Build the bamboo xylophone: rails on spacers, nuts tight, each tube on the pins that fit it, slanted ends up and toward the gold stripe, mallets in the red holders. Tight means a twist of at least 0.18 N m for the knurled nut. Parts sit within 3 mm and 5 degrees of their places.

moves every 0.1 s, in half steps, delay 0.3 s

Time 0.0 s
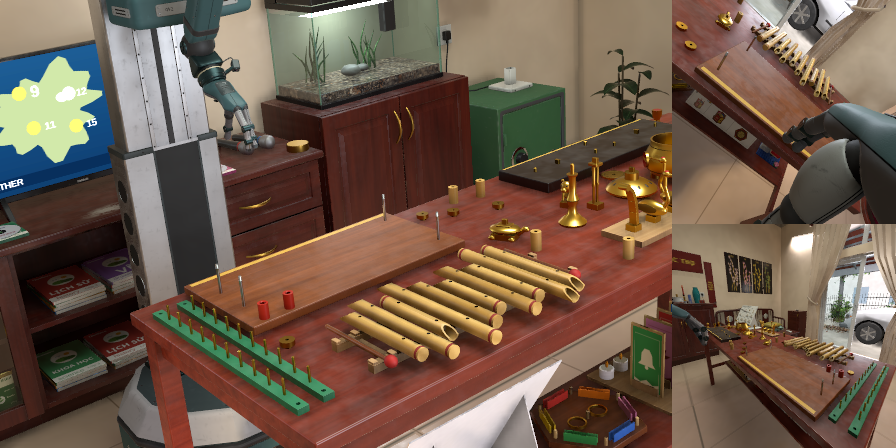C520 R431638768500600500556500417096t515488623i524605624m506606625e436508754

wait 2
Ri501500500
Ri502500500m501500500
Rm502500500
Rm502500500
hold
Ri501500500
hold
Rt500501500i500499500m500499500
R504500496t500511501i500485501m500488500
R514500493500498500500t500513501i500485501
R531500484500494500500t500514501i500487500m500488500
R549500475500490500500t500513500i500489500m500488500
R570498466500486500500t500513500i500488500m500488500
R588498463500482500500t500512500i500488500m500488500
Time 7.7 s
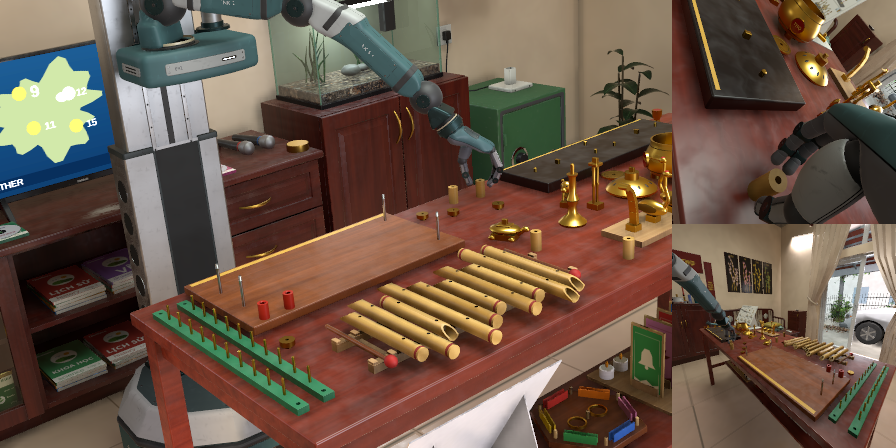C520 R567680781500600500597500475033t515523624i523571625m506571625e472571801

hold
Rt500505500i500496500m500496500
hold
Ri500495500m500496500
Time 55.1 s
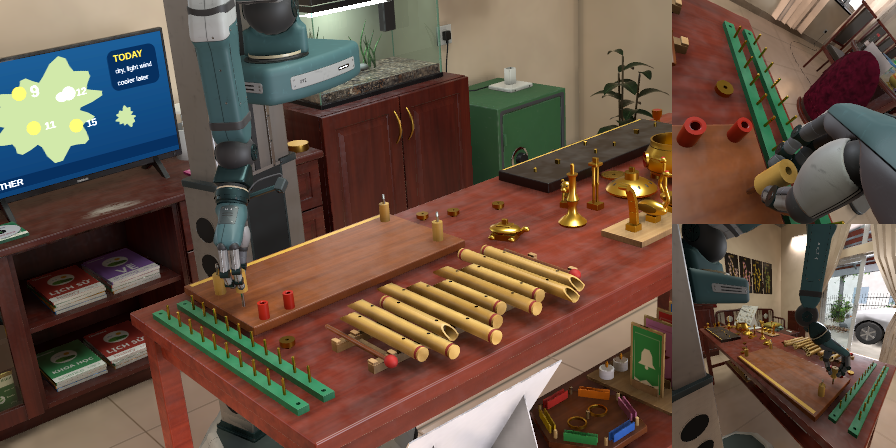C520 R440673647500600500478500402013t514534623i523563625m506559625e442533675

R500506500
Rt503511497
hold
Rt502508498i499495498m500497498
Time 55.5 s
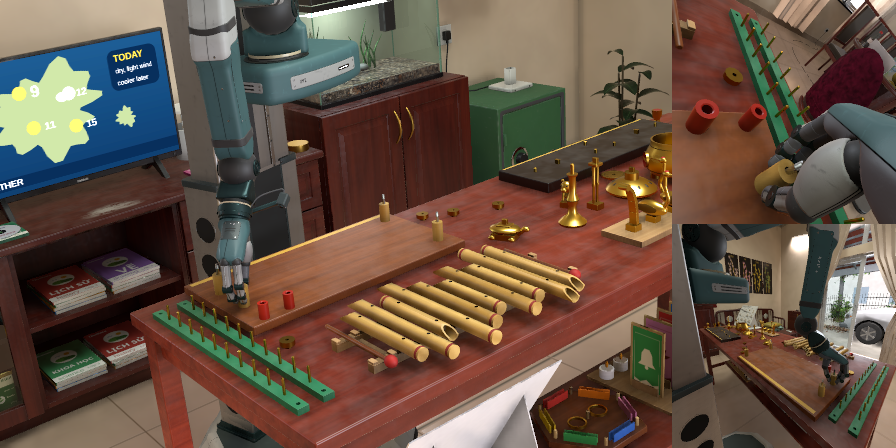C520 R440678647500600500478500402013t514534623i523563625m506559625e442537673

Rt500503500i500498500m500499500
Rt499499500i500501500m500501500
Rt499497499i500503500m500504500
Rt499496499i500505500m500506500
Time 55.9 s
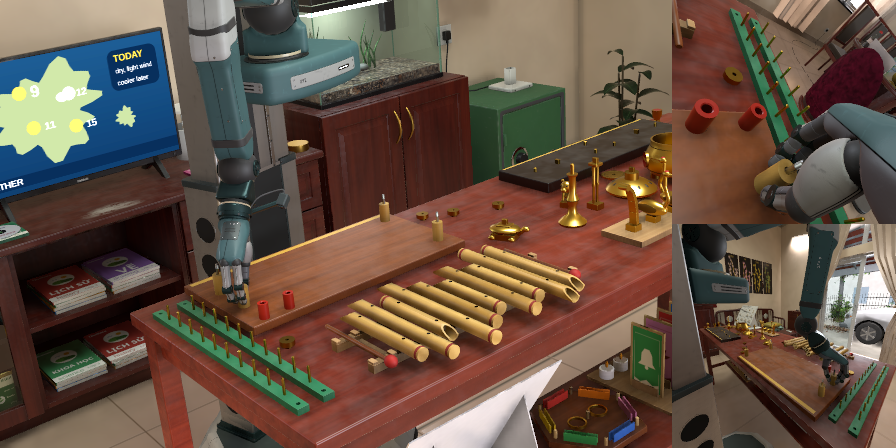C520 R440678647500600500478500402014t515533624i524564625m506559625e442537673

Rt500492500i500508500m500511500
Ri500504501m500508501
Ri500501500
Ri500499500
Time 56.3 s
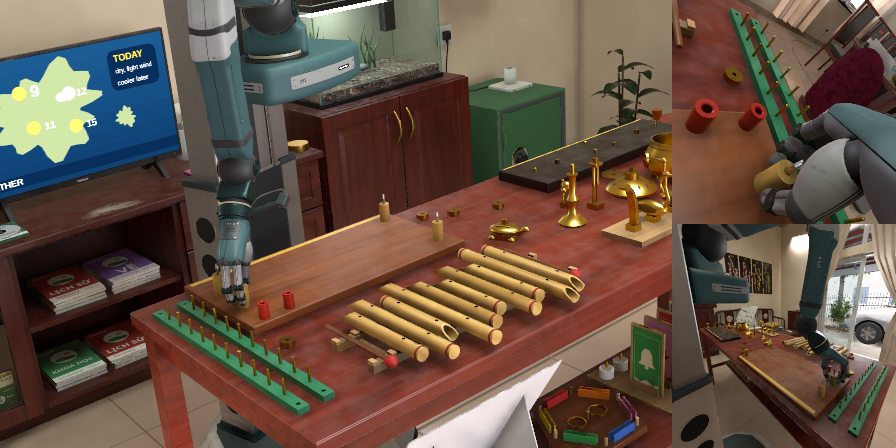C520 R440678647500600500478500402024t514528623i524569625m506566625e442537673

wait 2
R500488500
R500474500
R500450500
R506432500500498500500
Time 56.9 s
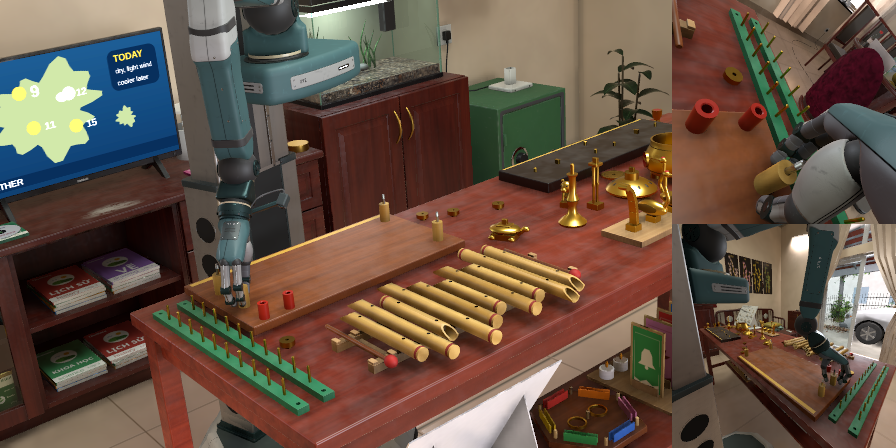C520 R440678647500600500478500402032t514524624i524570625m506571626e442537674

R532424496500492500500
R563432491500484500500
R593458489502476500500
R609484492502470500500
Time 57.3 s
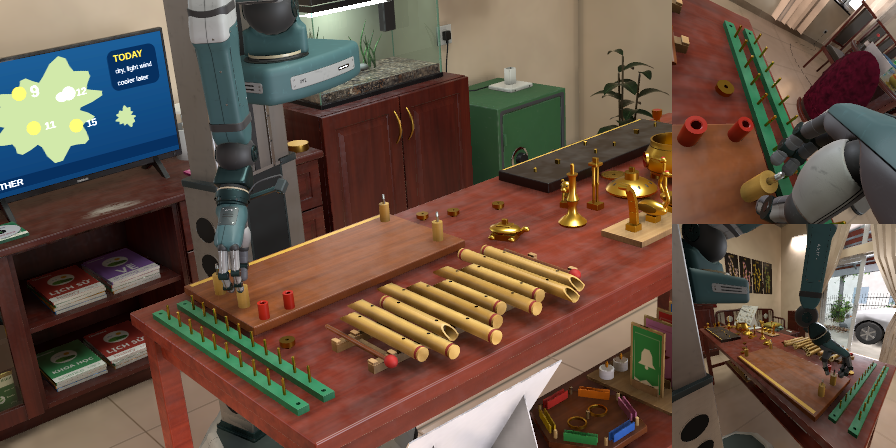C520 R441667647500600499479499402032t514524624i524570625m506571626e445524678

R618498499500468500500
R622500503500468500500
R622500511500470498500
R621500517500470498500
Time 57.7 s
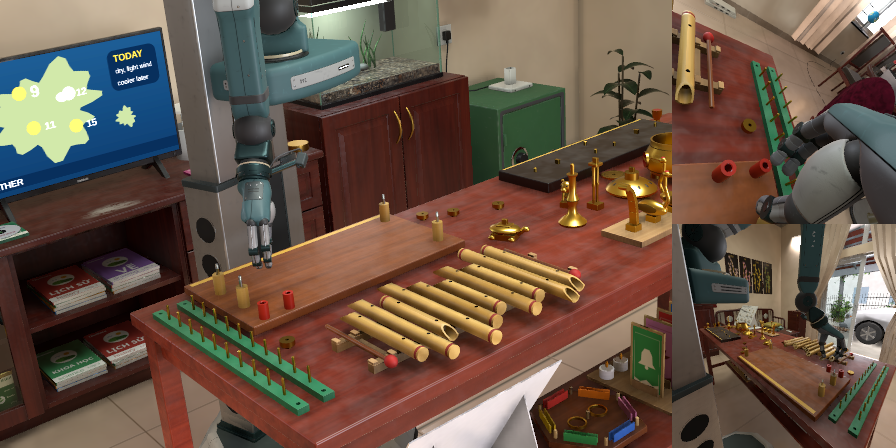C520 R459659645500600500497500400032t514524624i524570625m506571626e459519680

R619500525500470498500
R618500531500468500500
R616500539500468500500
R614500544500470498500
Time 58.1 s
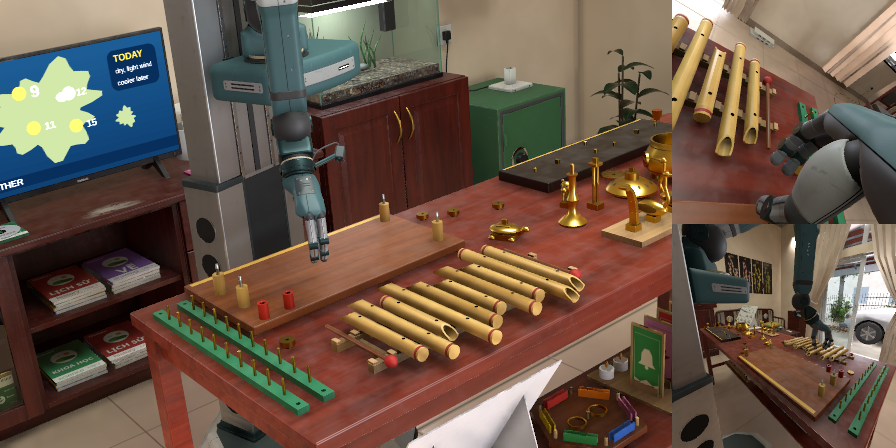C520 R483659648500600500519500402032t514524624i524570625m506571626e475519682

R611500550500470498500
R609500556500468498500
R605500564500468500500
R602500570500468498500
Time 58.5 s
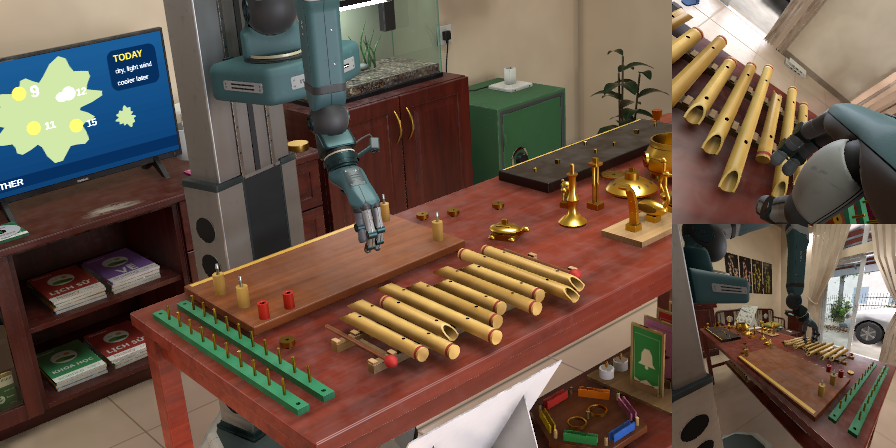C520 R506659656500600500540500408032t515524624i524570625m506571626e490519687

R598500574500470498500
R594500579500470498500
R587500583500468500500
R583500589500468500500
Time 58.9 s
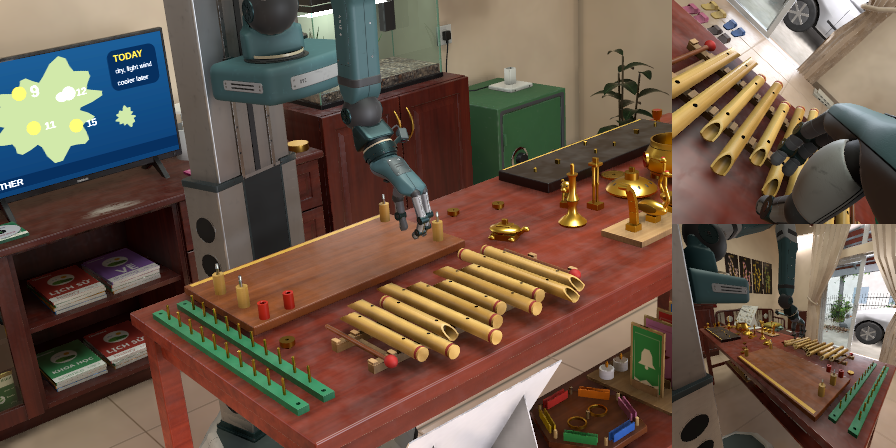C520 R526659668500600500560500420032t515524624i524570625m506571626e504519695

R579500593502470500500
R573500596502470498500
R568500602500470498500
R562500606500468500500
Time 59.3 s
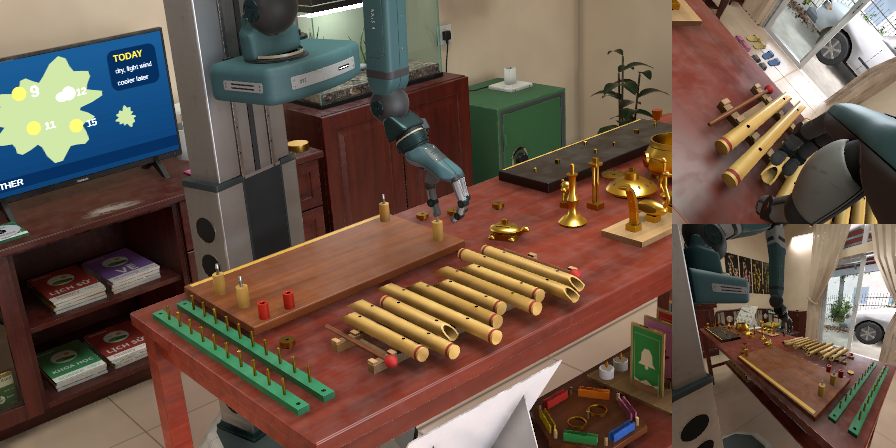C520 R543659685500600499576500435032t515524624i524570625m506571626e515519707

R556500609500468500500
R550498611500470500500
R542500615502470500500
R538500616502470500500
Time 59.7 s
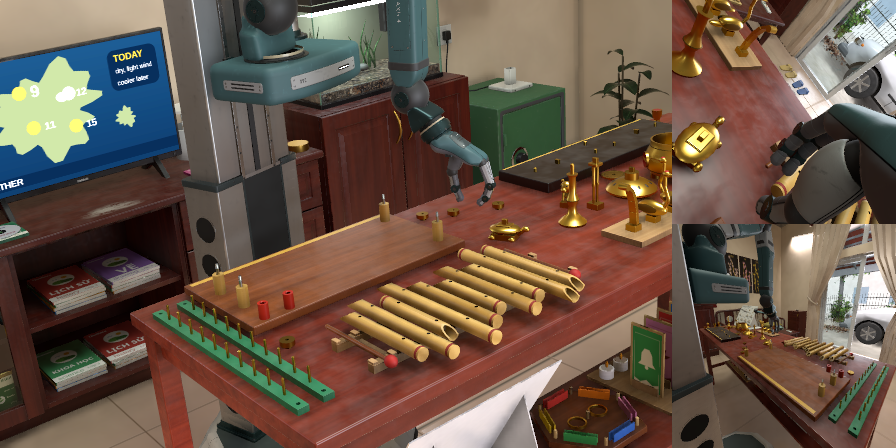C520 R556659705500600500589500454032t515524624i524570625m506571626e524519720

R529500618500470498500
R523500619500468498500
R515500621500468500500
R511500623502468500500
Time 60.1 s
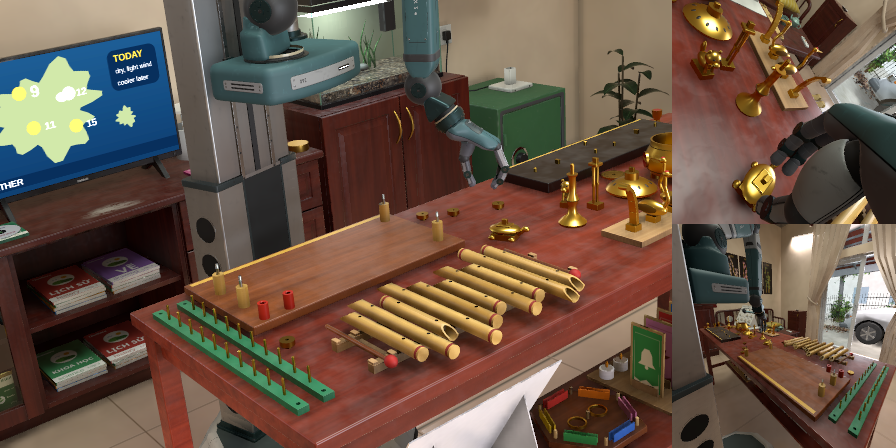C520 R564659728500600500597500474032t515524624i524570625m506571626e530519735

R503500620502470500500
R497500622502470500500
R489498622502470500500
R483498621500468500500
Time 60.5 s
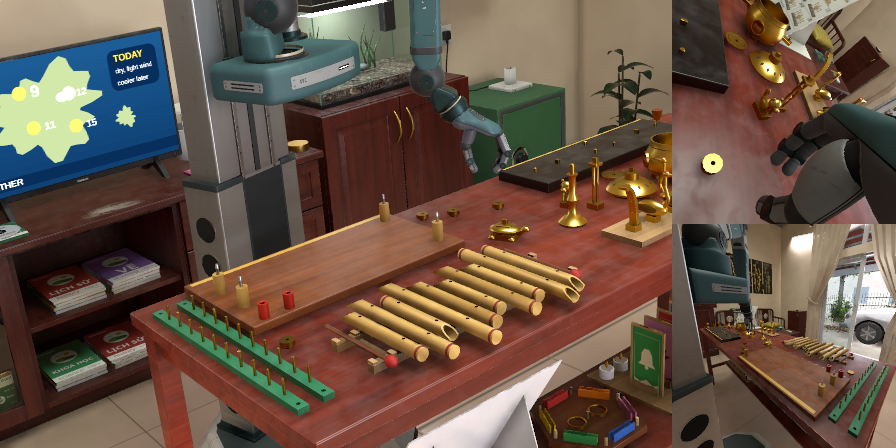C520 R567659752500600500600500496032t515524624i524570625m506571626e532519751

R475500619500468500500
R469500618502468500500
R463500616502470500500
R460500610502470500500
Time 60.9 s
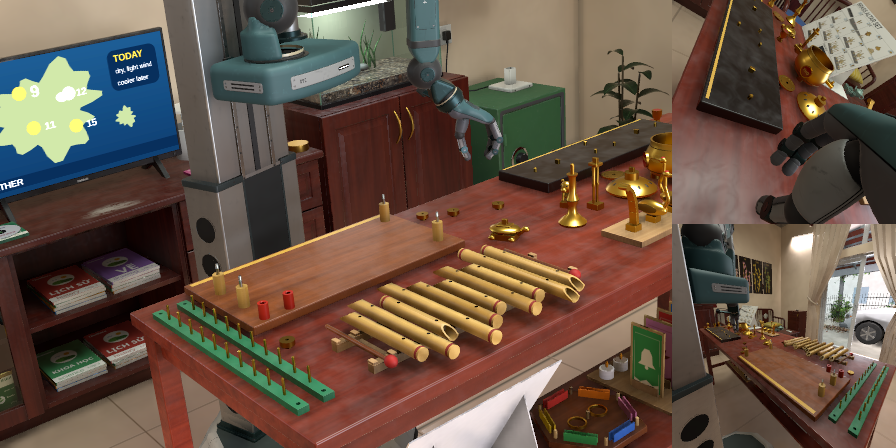C520 R564659775500600499598500519032t515524624i524570625m506571626e530519767

R458500598502474500500
R459500582502478500500
R469500558500484500500
R480500537500490500500
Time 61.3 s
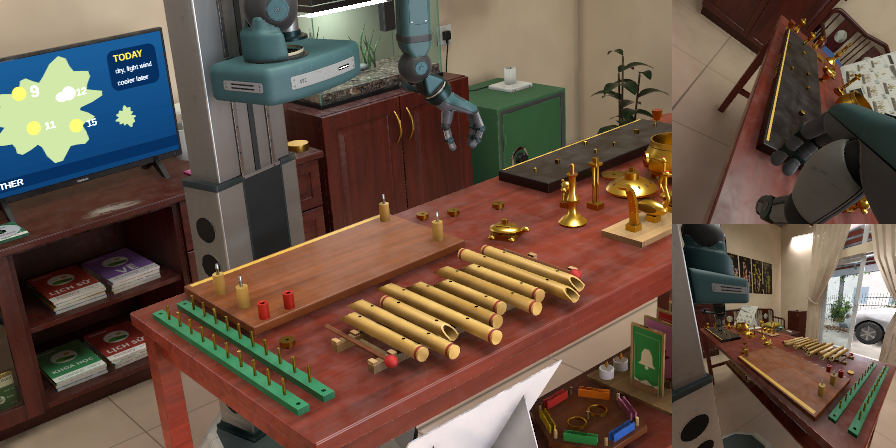C520 R557659798500600500592500539032t515524624i524570625m506571626e526519782

R489498517
R496498508500498500500
R498500502
hold
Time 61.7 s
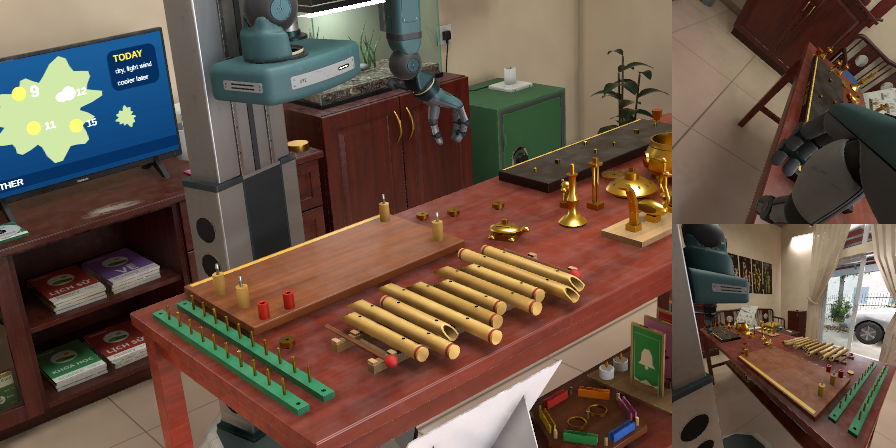C520 R552659808500600500588500548032t515524624i524570625m506571626e523519787

hold
hold
B498500498
B493500491
B486500481
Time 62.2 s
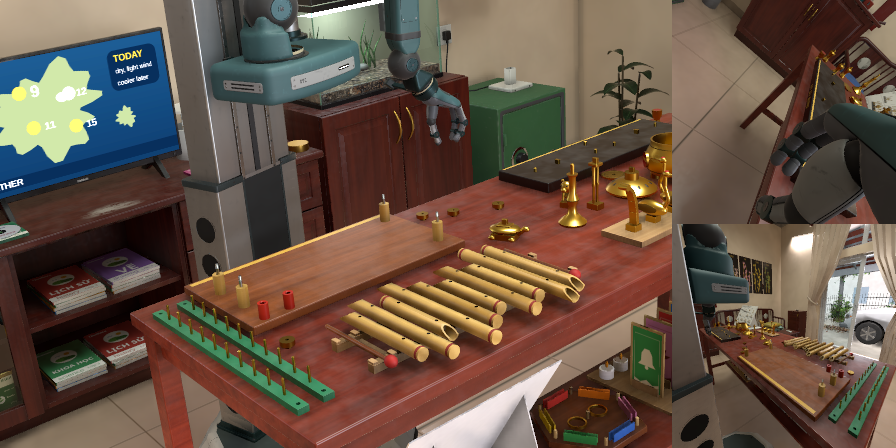C520 R551659808500600500587500549032t515524624i524570625m506571626e523519788

B478501470
B470501460
R500498498 B463502451
B457502443
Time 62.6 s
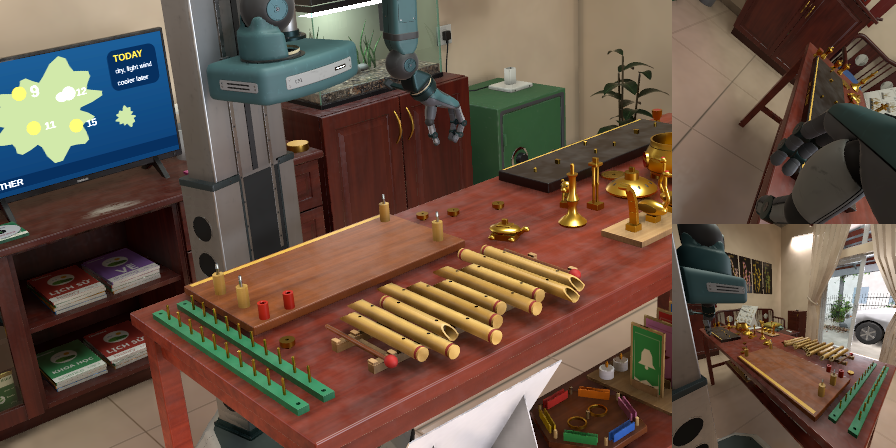C520 R549659807500600500589500545032t515524624i524570625m506571626e520519788

B451503436
B445504429
R498500500500502500500 B441504424
B438505421
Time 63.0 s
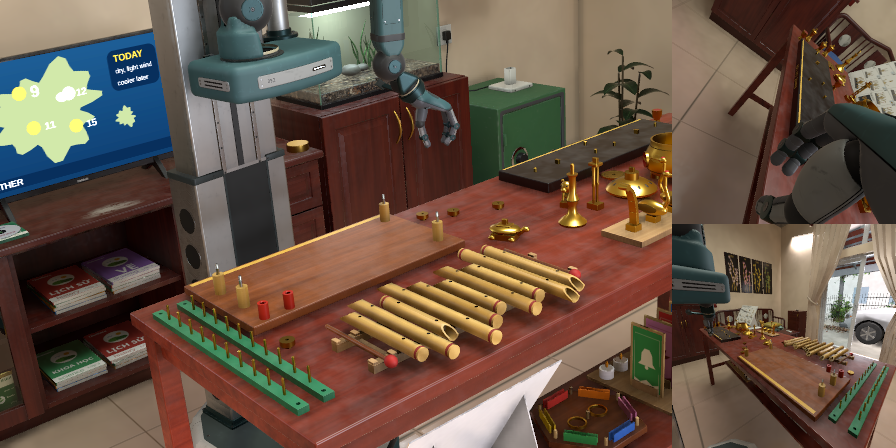C520 R543659802500600500595500531032t515524624i524570625m506571626e510519788

B436505418
B435506416
B434506416
B435506417
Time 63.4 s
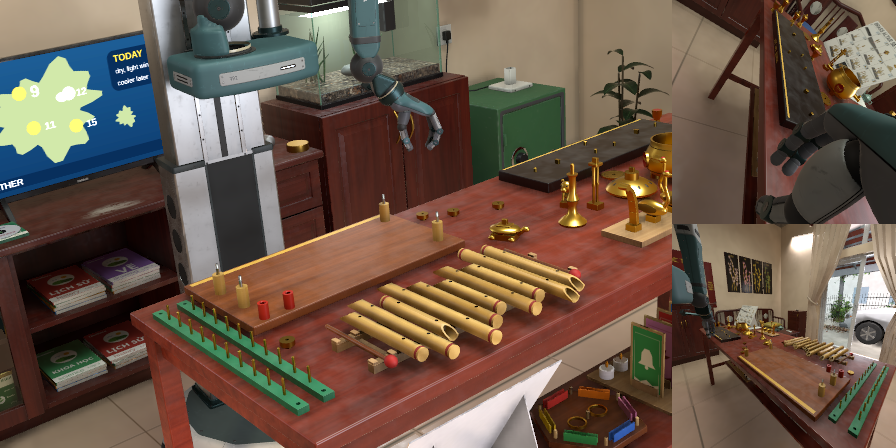C520 R531659797500600500600500507032t515524624i524570625m506571626e497519791

B436505420
B438505422
B441505426
B445504430
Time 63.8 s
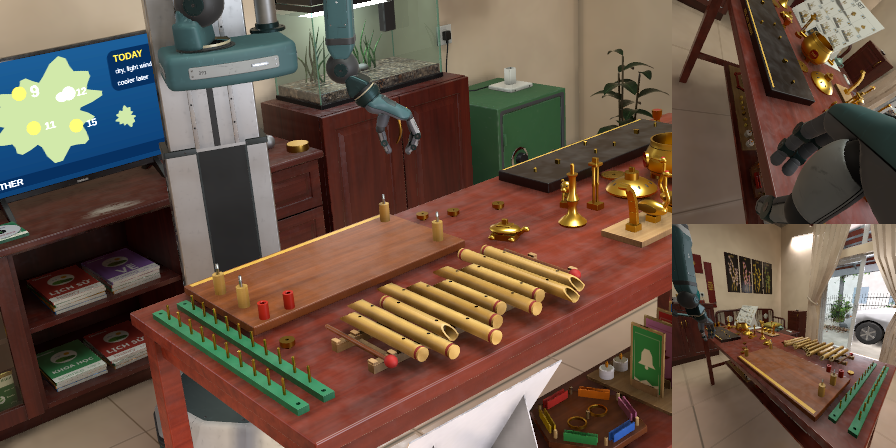C520 R518659795500600500599500483032t515524624i524570625m506571626e483519797

R502500498500500500500 B450504438
B456503445
B463503453
B470502463
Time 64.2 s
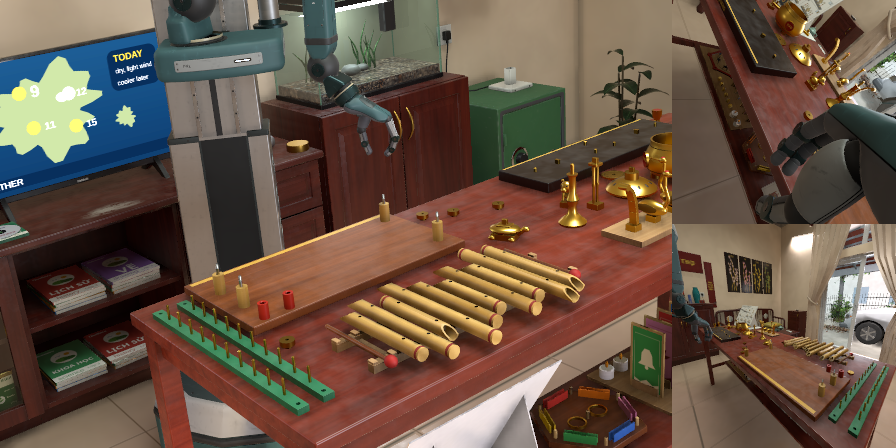C520 R507659796500600500593500463032t515524624i524570625m506571626e474519805

R500500500 B477502472
B484501482
B493501491
R500500500 B501501494
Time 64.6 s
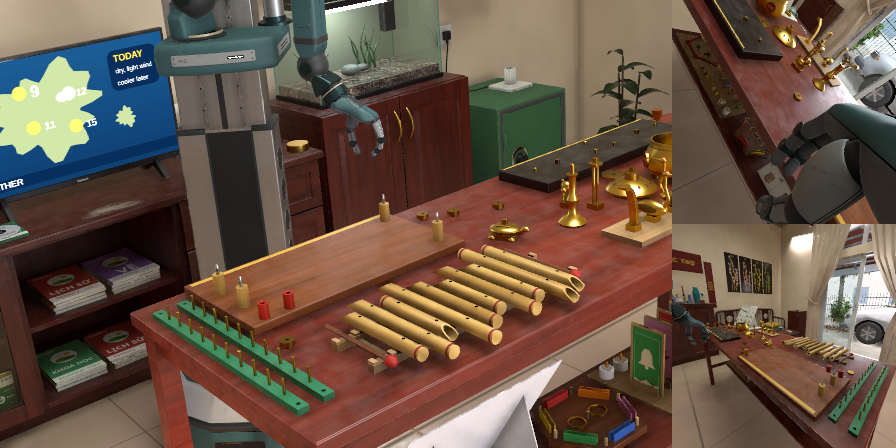C520 R502659797500600500588500453032t515524624i524570625m506571626e469519810

B510501489
B519501477
B528500464
R498502496 B536499452
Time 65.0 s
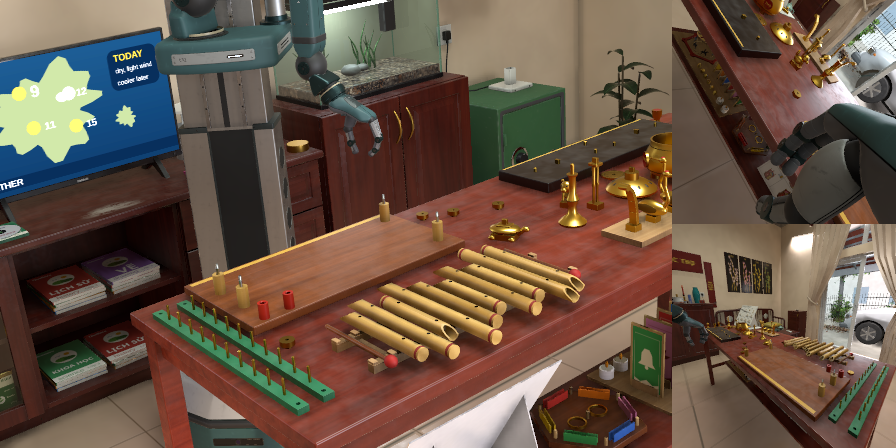C520 R501659798500600500587500451032t515524624i524570625m506571626e468519812

B544498444
B551497439
B558496432
B563495428
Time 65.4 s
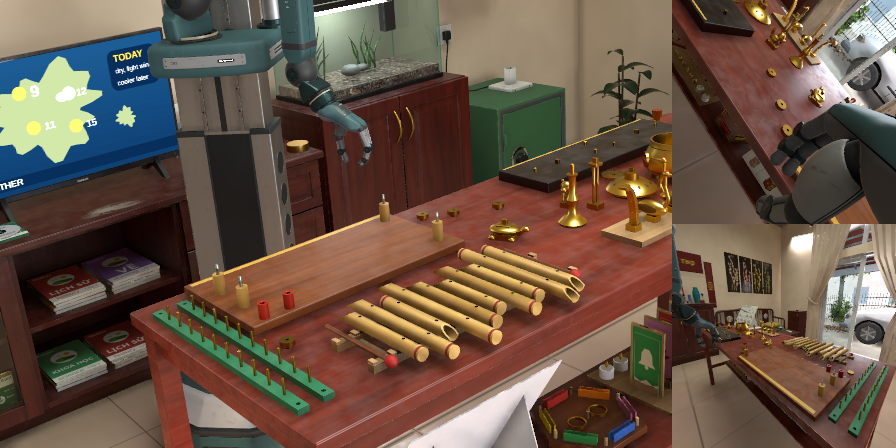C520 R491659774500600500582500443032t515524624i524570625m506571626e460519791

R498498498 B568495423
B571494421
B574493419
B574493420
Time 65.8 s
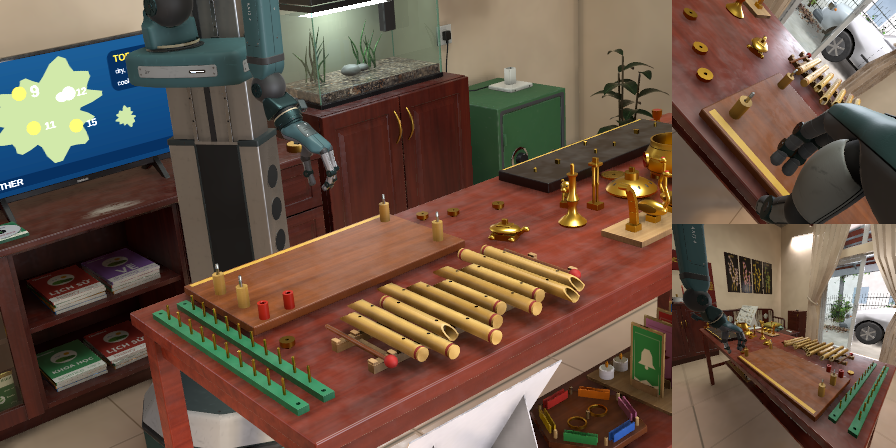C520 R472659740500600500571500430032t515524624i524570625m506571626e447519766

B575493422
B574493424
B572494427
B567494432
